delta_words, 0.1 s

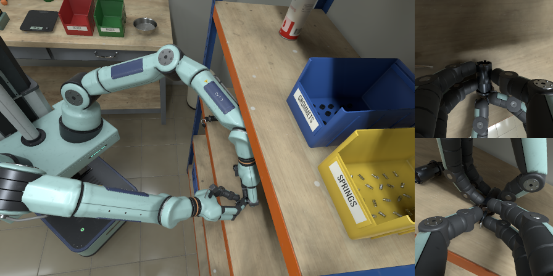R 220 783 279, 87 41 28, 41 -28 -87, 2, tips 0 -13 177, 15 14 180, -15 9 178. L 271 776 290, 29 89 -36, -2 -37 -93, 19, tips 0 21 175, 15 -20 177, -15 -20 177. Camera 810, 12 82 57, 99 -14 0

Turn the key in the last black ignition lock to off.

R right 1 tipaway 0 close 2t500511495i500489495m500495497 L down 1 near 2 tipaway 8 ccw 2 tipleft 1 close 15t500477489i500520492m500518492
